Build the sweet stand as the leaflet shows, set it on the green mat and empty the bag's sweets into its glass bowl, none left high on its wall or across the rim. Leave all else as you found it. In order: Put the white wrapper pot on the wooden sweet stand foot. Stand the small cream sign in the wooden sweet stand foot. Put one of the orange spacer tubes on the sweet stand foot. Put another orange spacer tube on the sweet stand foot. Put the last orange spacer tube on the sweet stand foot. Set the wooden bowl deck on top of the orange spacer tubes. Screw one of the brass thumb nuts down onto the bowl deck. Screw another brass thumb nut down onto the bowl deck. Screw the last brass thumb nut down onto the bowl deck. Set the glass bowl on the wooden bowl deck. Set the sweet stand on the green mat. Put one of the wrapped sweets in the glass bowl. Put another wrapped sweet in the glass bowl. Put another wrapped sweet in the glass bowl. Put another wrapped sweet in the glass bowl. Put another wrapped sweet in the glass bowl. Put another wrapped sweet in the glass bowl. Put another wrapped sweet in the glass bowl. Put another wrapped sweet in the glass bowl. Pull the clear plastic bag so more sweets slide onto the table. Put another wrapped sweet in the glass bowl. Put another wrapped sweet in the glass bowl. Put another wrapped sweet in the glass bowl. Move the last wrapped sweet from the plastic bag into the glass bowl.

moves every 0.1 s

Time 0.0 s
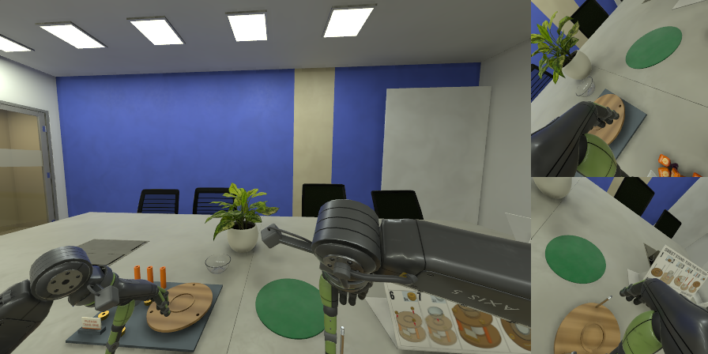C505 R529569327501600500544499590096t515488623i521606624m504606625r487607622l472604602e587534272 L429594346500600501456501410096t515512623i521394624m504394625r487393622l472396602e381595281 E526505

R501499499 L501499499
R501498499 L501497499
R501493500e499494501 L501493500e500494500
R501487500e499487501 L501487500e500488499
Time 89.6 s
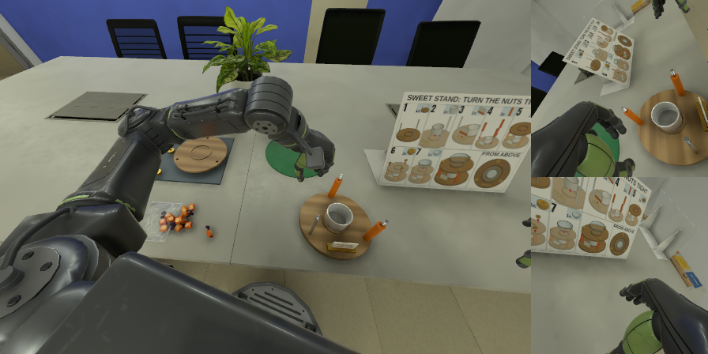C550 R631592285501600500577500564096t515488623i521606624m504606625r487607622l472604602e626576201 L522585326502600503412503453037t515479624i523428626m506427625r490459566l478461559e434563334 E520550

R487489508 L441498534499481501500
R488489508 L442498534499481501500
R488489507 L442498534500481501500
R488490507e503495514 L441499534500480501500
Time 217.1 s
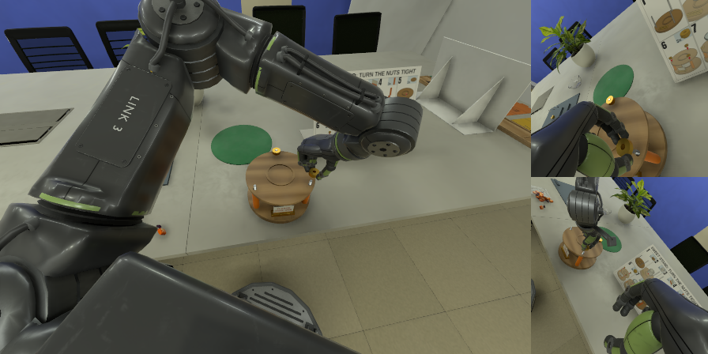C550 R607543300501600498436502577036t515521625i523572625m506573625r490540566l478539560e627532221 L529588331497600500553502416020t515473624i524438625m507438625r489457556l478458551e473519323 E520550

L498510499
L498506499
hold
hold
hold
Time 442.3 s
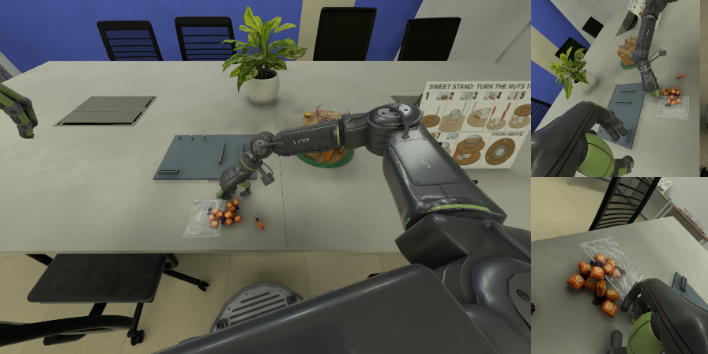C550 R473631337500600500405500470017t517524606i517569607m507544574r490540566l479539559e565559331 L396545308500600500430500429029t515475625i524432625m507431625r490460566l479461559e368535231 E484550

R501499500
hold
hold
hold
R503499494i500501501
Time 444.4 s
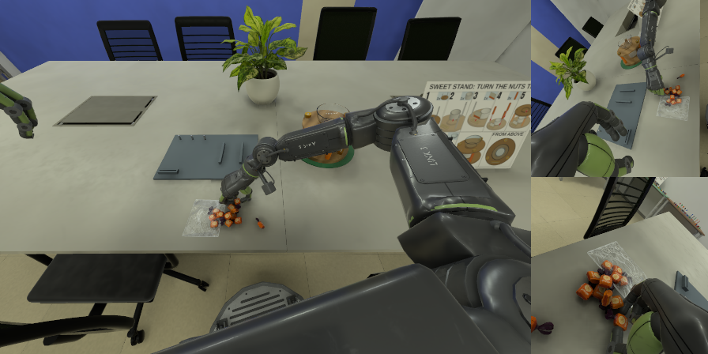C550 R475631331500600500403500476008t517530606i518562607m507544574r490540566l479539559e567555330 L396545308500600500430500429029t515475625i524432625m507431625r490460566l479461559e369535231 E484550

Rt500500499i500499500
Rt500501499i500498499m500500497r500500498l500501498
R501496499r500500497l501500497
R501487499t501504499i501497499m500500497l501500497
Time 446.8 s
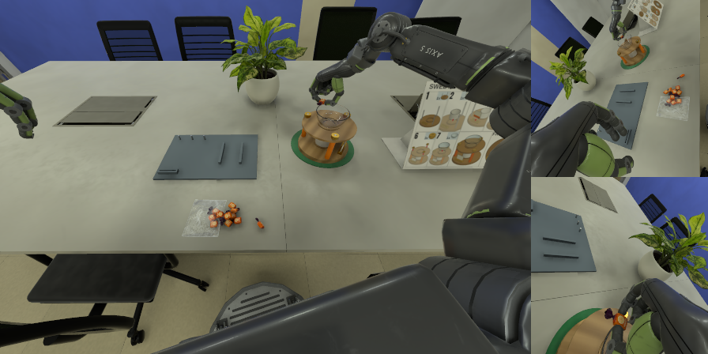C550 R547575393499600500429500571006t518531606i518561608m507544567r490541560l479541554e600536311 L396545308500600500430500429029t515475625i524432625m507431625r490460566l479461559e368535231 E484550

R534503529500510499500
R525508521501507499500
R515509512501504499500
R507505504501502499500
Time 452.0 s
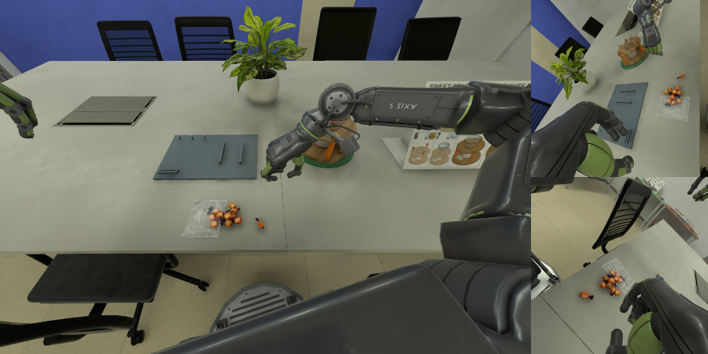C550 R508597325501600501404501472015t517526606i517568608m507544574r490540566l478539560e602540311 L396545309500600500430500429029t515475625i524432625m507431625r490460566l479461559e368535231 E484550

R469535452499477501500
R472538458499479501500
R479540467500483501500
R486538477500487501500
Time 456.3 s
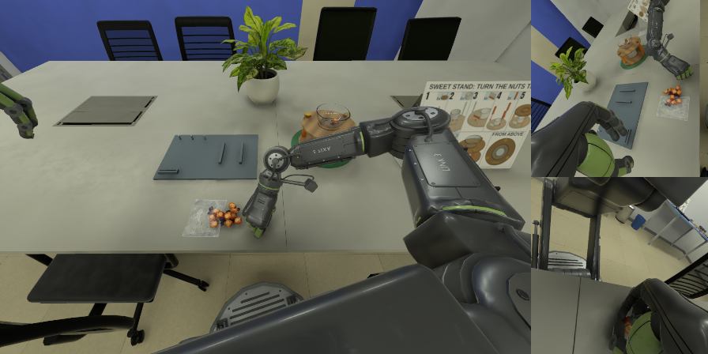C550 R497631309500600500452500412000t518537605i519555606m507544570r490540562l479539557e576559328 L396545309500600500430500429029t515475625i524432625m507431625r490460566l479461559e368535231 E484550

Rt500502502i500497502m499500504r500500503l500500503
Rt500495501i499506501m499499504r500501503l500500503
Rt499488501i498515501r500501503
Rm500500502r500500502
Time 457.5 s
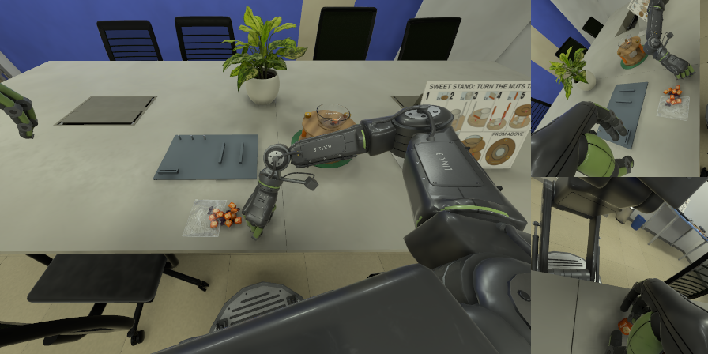C550 R497628309500600500453500412017t517525606i517570608m506544575r490540566l479539559e576558328 L396545309500600500430500429029t515475625i524432625m507431625r490460566l479461559e368535231 E484550

R501479500
R501482499
R501489499m500500499
hold
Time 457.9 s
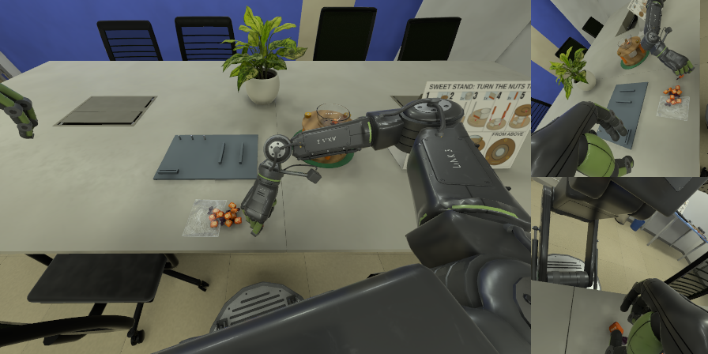C550 R497622309500600500453500412017t517525606i517570608m506544574r490540566l479539559e577554328 L396545309500600500430500429029t515475625i524432625m507431625r490460566l479461559e368535231 E484550

hold
hold
R497508502500492500500t500502500i500498499r500500499
R495517504500486500500t500504499i501495498m500500497r500500497l500500498
R496521503500489500500t500501499i500498499m500499500r500500499l501500500
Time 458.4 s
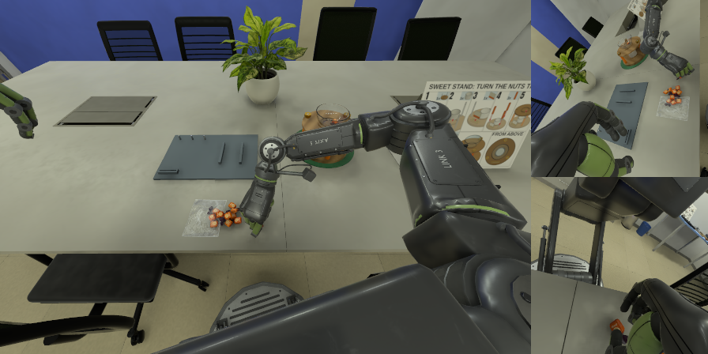C550 R496626310500600500462500408015t517526606i517568607m506544573r490540565l479539559e573557329 L396545309500600500430500429029t515475625i524432625m507431625r490460566l479461559e368535231 E484550

R499518501t500499500i500500501m500500501r500500501l500500501
R500510499t500499501
R501503500t500499501
hold
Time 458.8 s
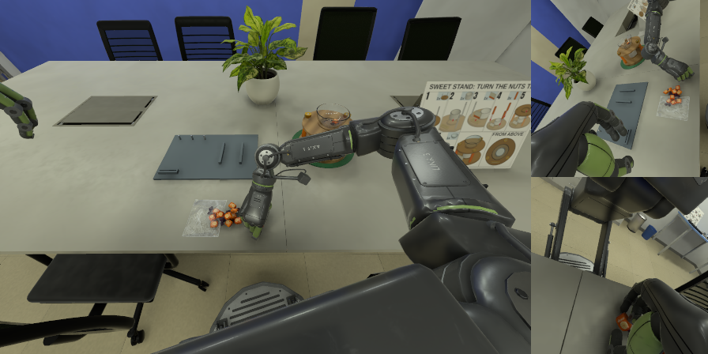C550 R495631310500600500465500406015t517526606i517568608m506544574r490540566l478539560e571560329 L396545308500600500430500429029t515475625i524432625m507431625r490460566l479461559e368535231 E484550

hold
Rt500505500i500495500
hold
R501499499i500495500
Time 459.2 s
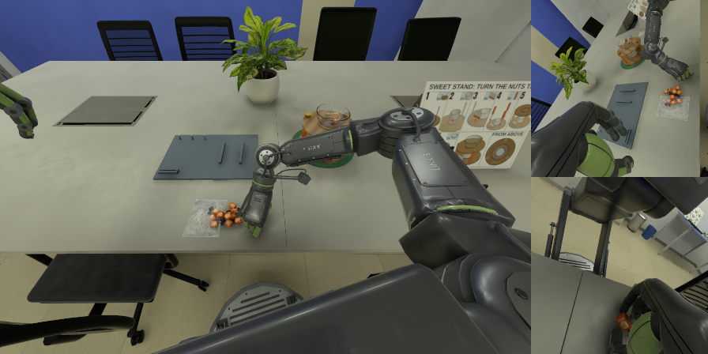C550 R495631311500600500465500406010t517529607i517565608m506544574r490540566l478539560e571560329 L396545309500600500430500429029t515475625i524432625m507431625r490460566l479461559e369535231 E484550

Ri501494500
Rt500501500i501494500
Rt500502500i501494500
Rt500503500i500494500
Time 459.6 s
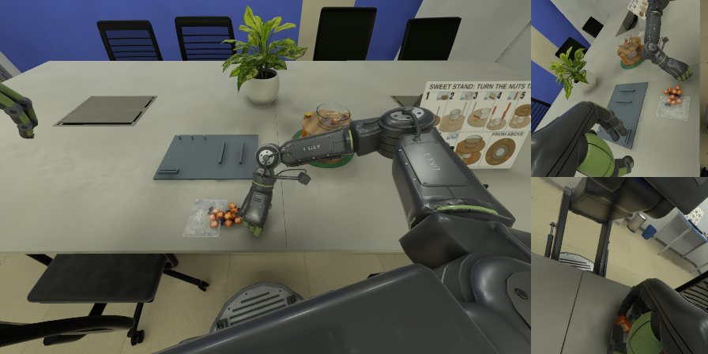C550 R496631310500600500465500406005t517531607i518559608m506544574r490540566l478539560e571560329 L396545309500600500430500429029t515475625i524432625m507431625r490460566l479461559e369535231 E484550

Rt500499499i500499499
Rt500502498i500497498m500500499r500500498l501500499
Ri501497498m500500497r500500497l501500497
Rr500500497
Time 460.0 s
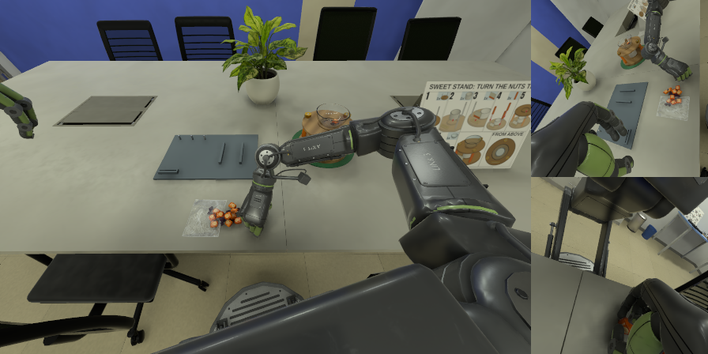C550 R495631310500600500465500406001t517533605i519555607m506544573r490540565l479539559e571560329 L396545309500600500430500429029t515475625i524432625m507431625r490460566l479461559e369535231 E484550

Rm500500497r500500497
Rt501501500m500500497l500501498
Rr500501498
hold
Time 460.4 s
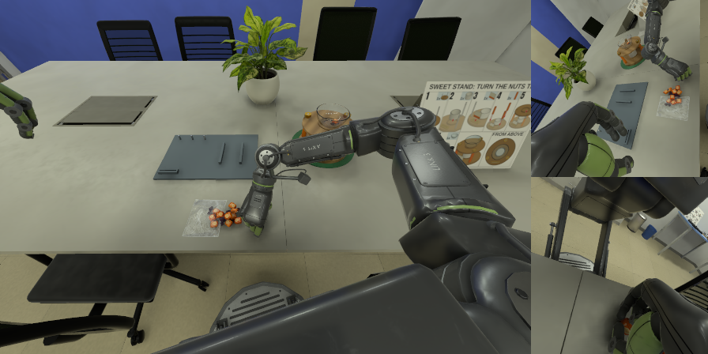C550 R495631310500600500465500406000t518535605i519554607m506544569r490540562l479540556e571560329 L396545308500600500430500429029t515475625i524432625m507431625r490460566l479461559e369535231 E484550

Rt500501500i500499500r500501499l500500499
Ri500499500
Rt499496501i498510501m500500502r500500502l500500502
Rt499490502i497517501
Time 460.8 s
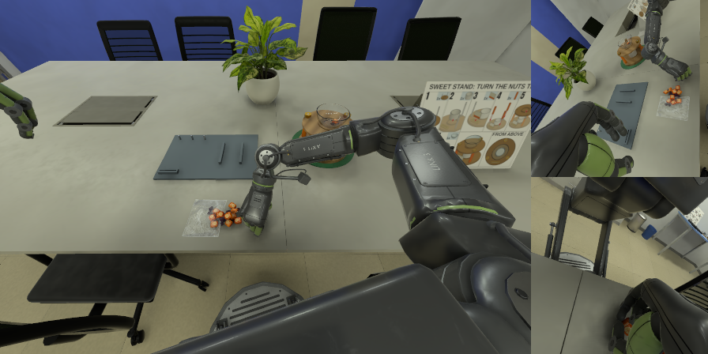C550 R495631310500600500465500406000t518535605i519554607m506544569r490541561l479540555e571560329 L396545308500600500430500429029t515475625i524432625m507431625r490460566l479461559e369535231 E484550

Ri498515501m500500502
Rt500493502m500500502r500500502l500500502
Rt500497500m500500504
Rr500500502
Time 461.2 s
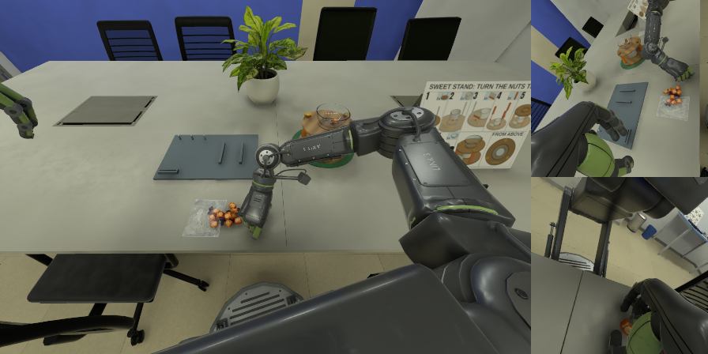C550 R495631310500600500465500406017t517525607i517569608m506544572r490541564l478540558e571560329 L396545308500600500430500429029t515475625i524432625m507431625r490460566l479461559e369535231 E484550

Rl500499501
Rr500499501
R501497500
R501489500
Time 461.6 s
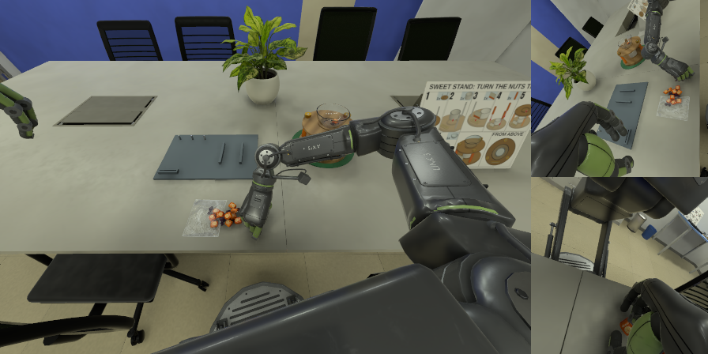C550 R495630310500600500465500406017t517524607i517569608m506544574r490540566l478539559e571560329 L396545308500600500430500429029t515475625i524432625m507431625r490460566l479461559e369535231 E484550

R501480500l501500500e502488500
R501479499e502486500
R501483499
R501490499
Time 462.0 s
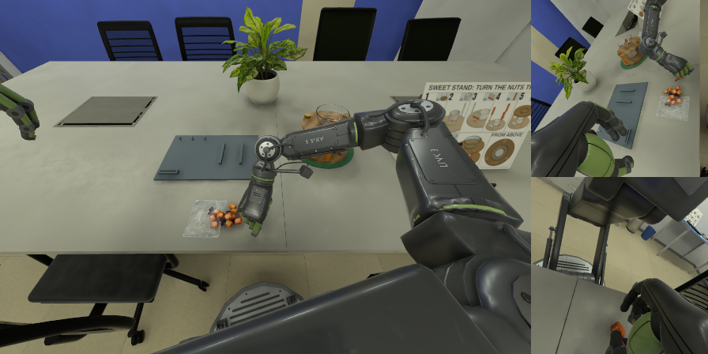C550 R496623310500600500465500406017t517524607i517569608m506544574r490540566l479539559e572555329 L396546308500600500430500429029t515475625i524432625m507431625r490460566l479461559e368535231 E484550

hold
hold
hold
R488500509500504500500
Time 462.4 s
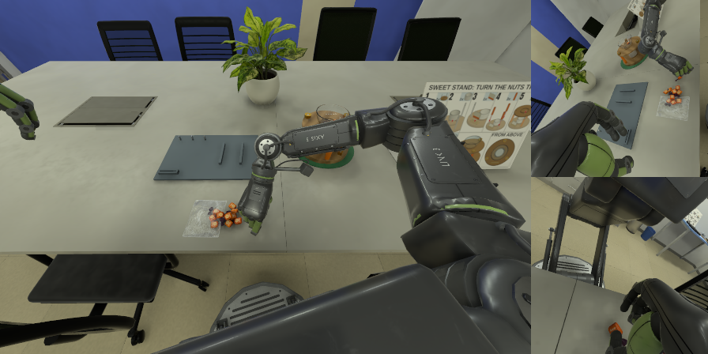C550 R495622311500600500465500406017t517524607i517569608m506544574r490540566l479539559e572555329 L396546309500600500430500429029t515475625i524432625m507431625r490460566l479461559e368535231 E484550

R473500519500509500500
R462499526500513500500
R458499530500516500500
R463499526501514501500
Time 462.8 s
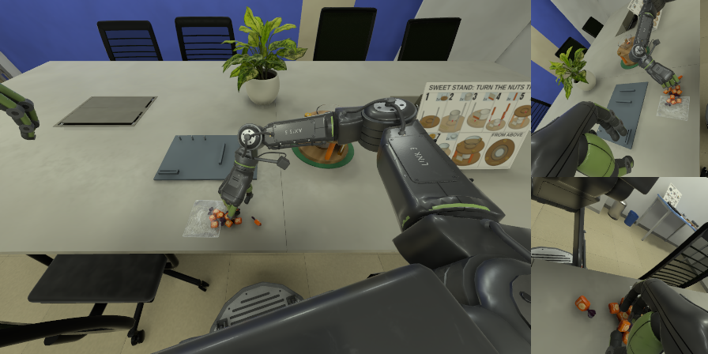C550 R481622321501600499449500414017t517524607i517569608m506544574r490540566l479539559e561556331 L396546309500600500430500429029t515475625i524432625m507431625r490460566l479461559e369535231 E484550

R473499519501510501500
R486499510
hold
R501499500
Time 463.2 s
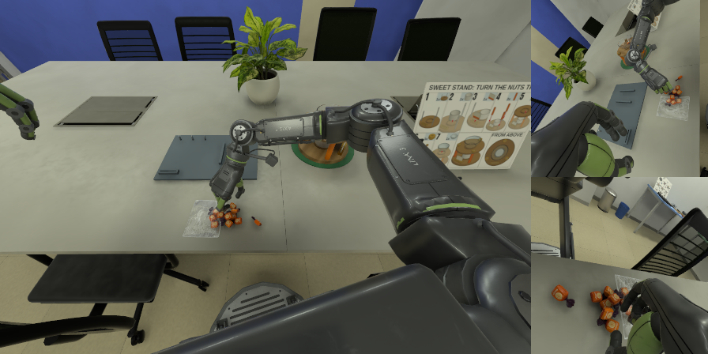C550 R473622326500600500442500419017t517524607i517569608m506544574r490540566l479539559e555557332 L396546308500600500430500429029t515475625i524432625m507431625r490460566l479461559e369535231 E484550

hold
R503499498500501500500t500501500i500499500
R513499492
R525499485500502500500
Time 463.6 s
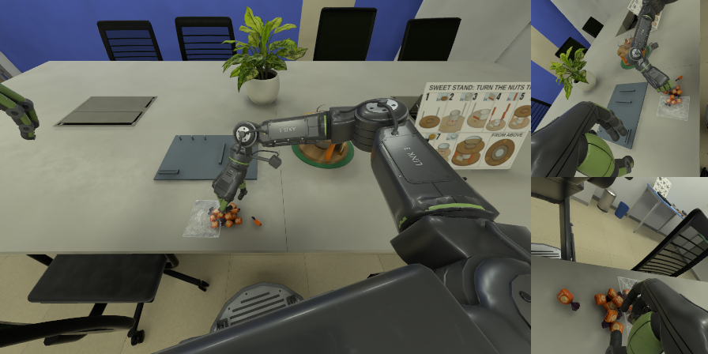C550 R477623324500600500441500419016t517525607i517568608m506544574r490540566l479539559e557557332 L396546308500600500430500429029t515475625i524432625m507431625r490460566l479461559e369535231 E484550

R535499479501503500500
R538498476500504500500
R534499478500503500500
R525499483500502500500
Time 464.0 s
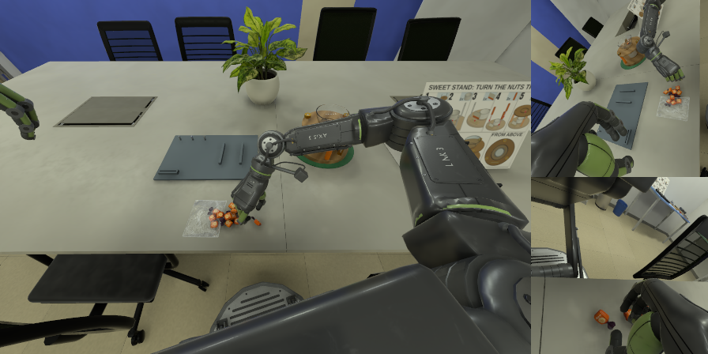C550 R491623315500600501437501422016t517525607i517568608m506544574r490540566l479539559e573554329 L396546308500600500430500429029t515475625i524432625m507431625r490460566l479461559e368535231 E484550

R514499490
hold
hold
hold
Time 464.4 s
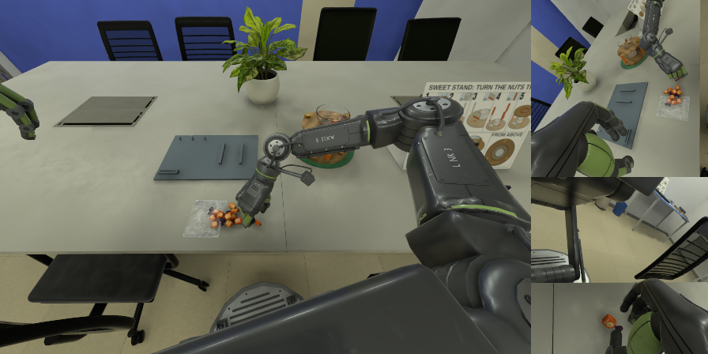C550 R493622314500600500436500423016t517525607i517568608m506544574r490540566l479539559e577554328 L396546309500600500430500429029t515475625i524432625m507431625r490460566l479461559e368535231 E484550

R503509498500499500500
R504518496
R503520497500499500500
R501517499
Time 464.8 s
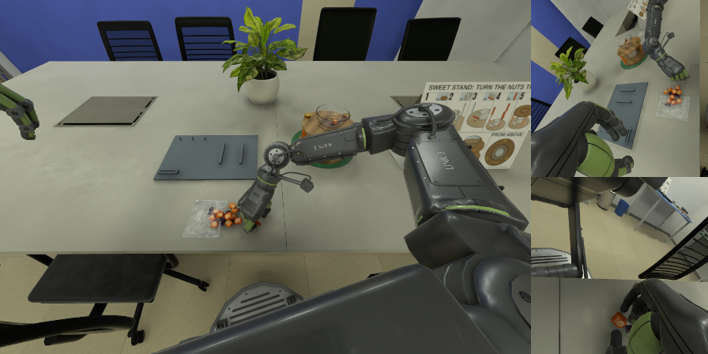C550 R493630313500600500437500422016t517525607i517568608m506544574r490540566l479539559e576557328 L396546309500600500430500429029t515475625i524432625m507431625r490460566l479461559e368535231 E484550

R501510500
R501503499
hold
hold
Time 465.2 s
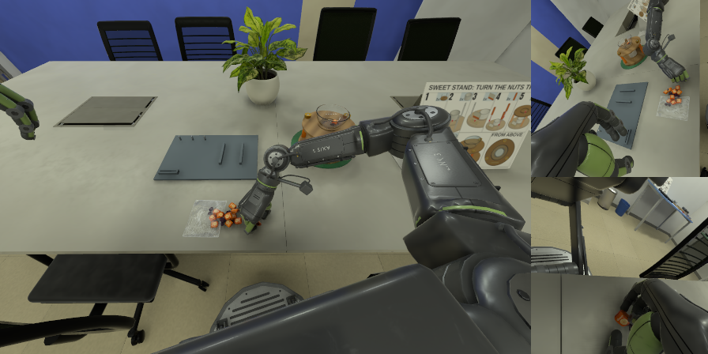C550 R493631313500600500438500422016t517525607i517568608m506544574r490540566l479539559e576558328 L396546309500600500430500429029t515475625i524432625m507431625r490460566l479461559e368535231 E484550

Rt500505500i500495500
hold
Ri500495500
Ri501495500
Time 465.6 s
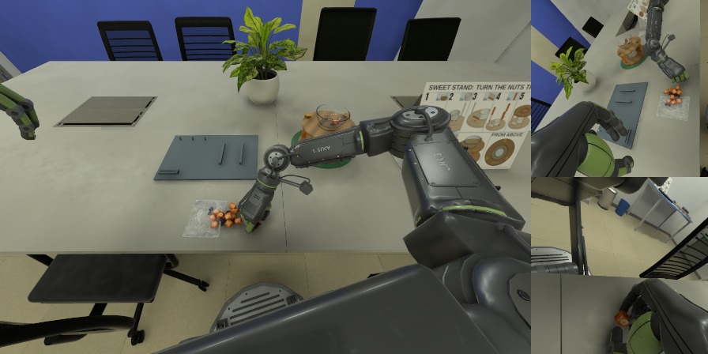C550 R494631313500600500437500422009t517530607i518564608m506544574r490540566l479539559e576558328 L396546309500600500430500429029t515475625i524432625m507431625r490460566l479461559e368535231 E484550

Rt500501500i500500499
Rt500502500i500501500
Rt500503500
Rt500504499
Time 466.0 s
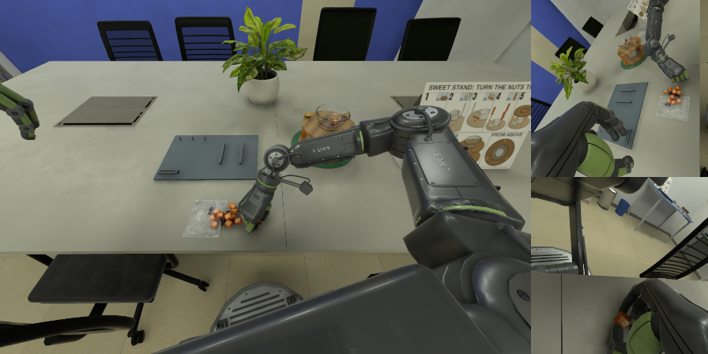C550 R494631313500600500437500422007t517532607i518564608m506544574r490540566l479539559e576558328 L396546309500600500430500429029t515475625i524432625m507431625r490460566l479461559e368535231 E484550

Rt500504500
hold
hold
Rt500497499i500499499
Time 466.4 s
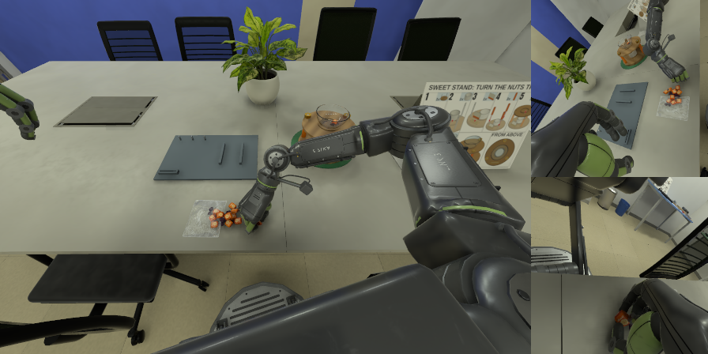C550 R494631313500600500437500422004t517535607i518564608m506544574r490540566l479539559e576558328 L396546309500600500430500429029t515475625i524432625m507431625r490460566l479461559e368535231 E484550

Rt501499498i501497498m500500498r500500499l500500499
Rt501500498i501496498m500500497r500500497l500500497
Ri500497499m500500497
Rm500500497r500500497
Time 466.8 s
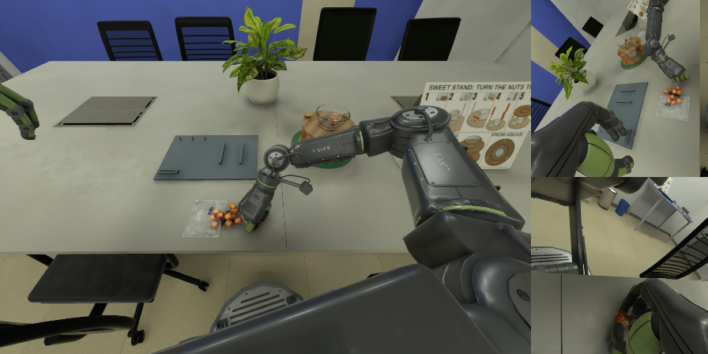C550 R493631313500600500437500422004t518534605i518561606m506544571r490540563l479539557e576558328 L396546309500600500430500429029t515475625i524432625m507431625r490460566l479461559e368535231 E484550

Rt500502500m500500497r500500497l500501498
Ri500499500m500500497l500501498
Ri500499500m500500497r500501498
Ri500498500l500501498
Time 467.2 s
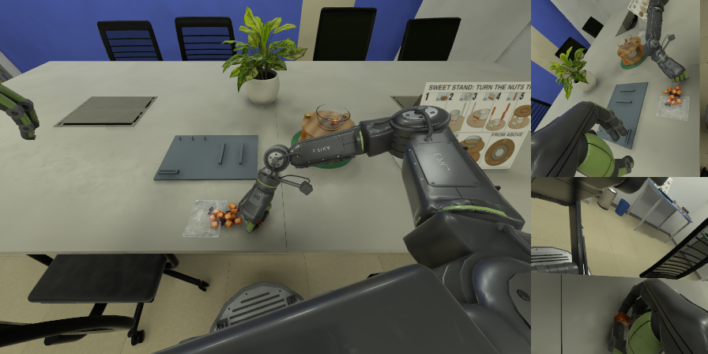C550 R493631313500600500437500422002t518535606i518560607m506544568r491540561l479540555e576558328 L396546308500600500430500429029t515475625i524432625m507431625r490460566l479461559e368535231 E484550

Rm500500498r499501499
R501498499t500502499r499501499
R501489499
R501479500
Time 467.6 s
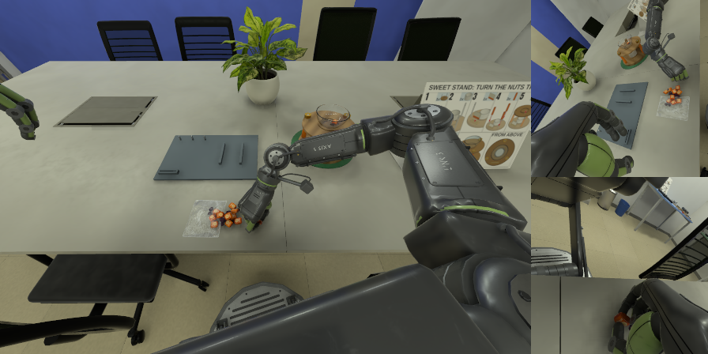C550 R494630313500600500438500422002t518535605i518560607m506544566r490541559l478541553e576558328 L396546308500600500430500429029t515475625i524432625m507431625r490460566l479461559e368535231 E484550

R501472501500503501500
R503467503500506500500m500500501
R507457508500511500500l501500501e517475492
R512448515500515500500e524470487
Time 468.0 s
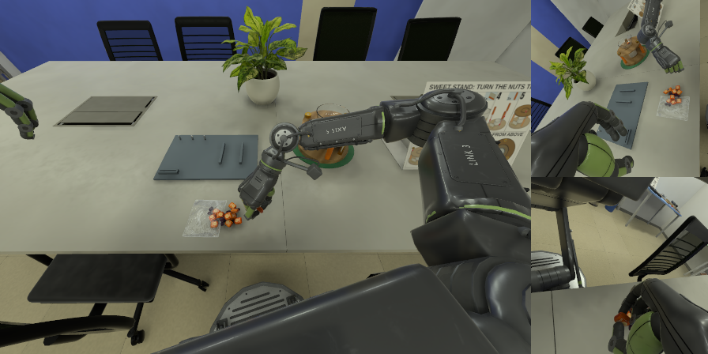C550 R495612315500600501429500430001t518535605i518560607m506544567r490541559l479541554e581549326 L396545308500600500430500429029t515475625i524432625m507431625r490460566l479461559e369535231 E484550

R520445524499518500500
R526448532499520500500
R531455540500522500500
R534462545500523499500
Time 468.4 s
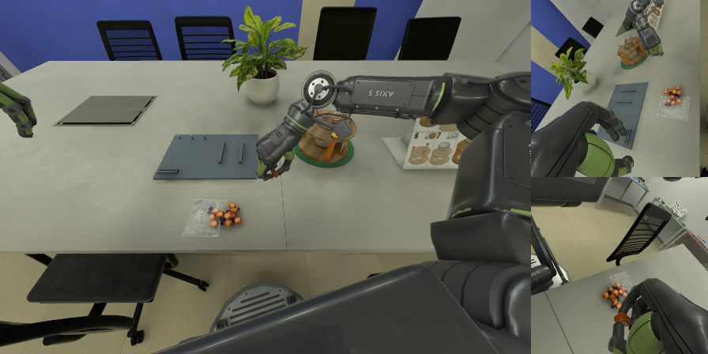C550 R506590330499600500411500455001t518535605i518560607m506544567r490541559l479541554e594540317 L396545309500600500430500429029t515475625i524432625m507431625r490460566l479461559e368535231 E484550

R537469548500523499500
R538474550500524499500
R540479552500525499500
R541484553500525499500
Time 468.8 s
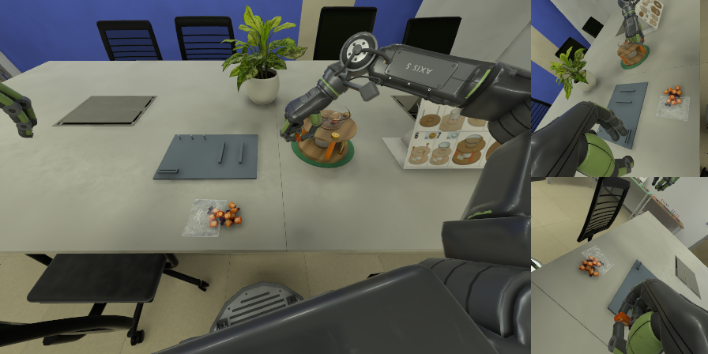C550 R523580352500600499400500490001t518535605i518560607m506544567r490541559l479541554e602538311 L396545309500600500430500429029t515475625i524432625m507431625r490460566l479461559e368535231 E484550

R541489553501524500500
R541493554501524499500e502496497
R541497554501524499500
R540500553501523499500
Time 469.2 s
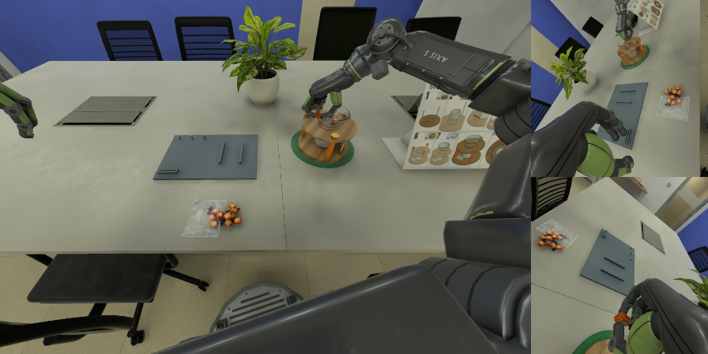C550 R540578376499600499403500526001t518535605i518560607m506544567r490541559l479541554e603538309 L396545309500600500430500429029t515475625i524432625m507431625r490460566l479461559e368535231 E484550

R541507553501522499500
R539512552501521499500
R534519546501518499500
R528524537501514499500
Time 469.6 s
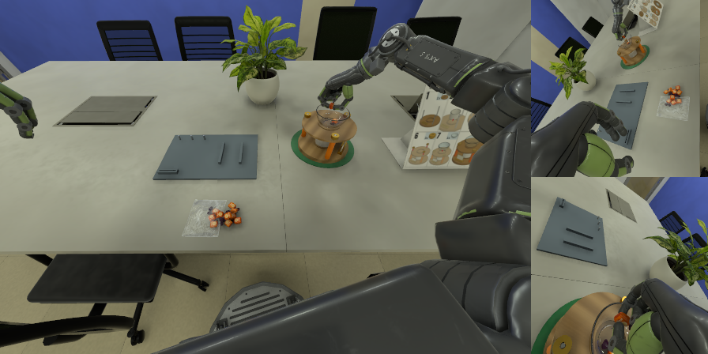C550 R556584397499600499415500553001t518535605i518560607m506544567r490541559l479541554e598540314 L396545308500600500430500429029t515475625i524432625m507431625r490460566l479461559e368535231 E484550

R518525524501510499500
R508522512501507499500
R502513504
hold
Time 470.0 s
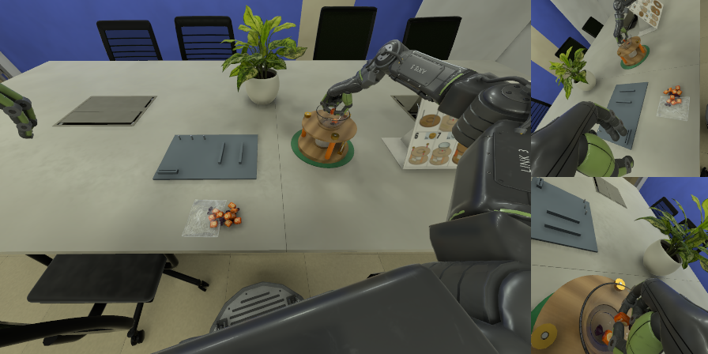C550 R560591402500600499420500560001t518535605i518560607m506544567r490541559l479541554e596544317 L396545308500600500430500429029t515475625i524432625m507431625r490460566l479461559e368535231 E484550

R499499499501500500500
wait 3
R500499499
hold
R499499498
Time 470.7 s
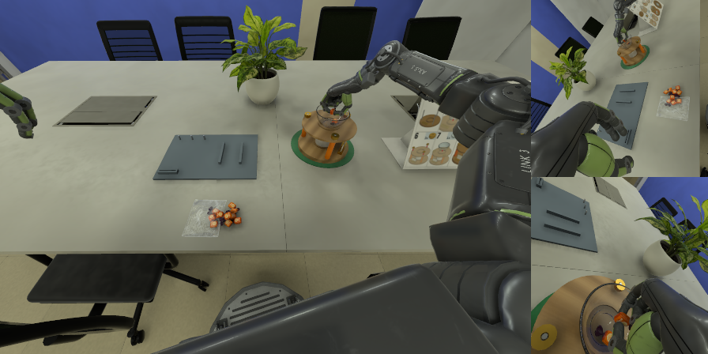C550 R560591402500600500420500560001t518535605i518560607m506544567r490541559l479541554e596544317 L396545308500600500430500429029t515475625i524432625m507431625r490460566l479461559e368535231 E484550

hold
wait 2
Rt500501500
Rt499500500i500499500
Rt500498500i500502500
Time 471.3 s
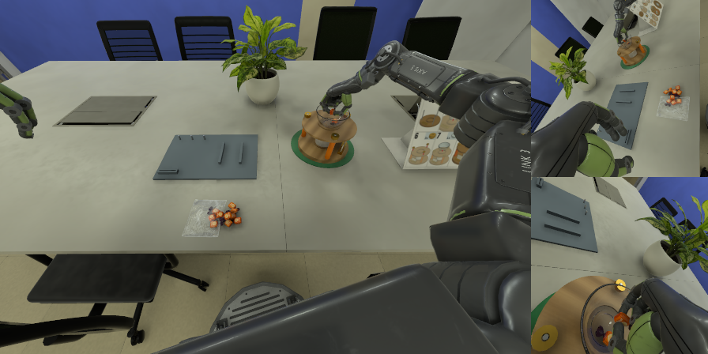C550 R559592402500600500420500560002t518535606i518560607m506544567r490541559l479541554e596544317 L396545308500600500430500429029t515475625i524432625m507431625r490460566l479461559e368535231 E484550

Rt500496501i499505500
Rt500493501i499508500m500500502r500500502l500499501
Rt500493501i499506500m500500504r500498503
Rm500500505r500498503l500500502
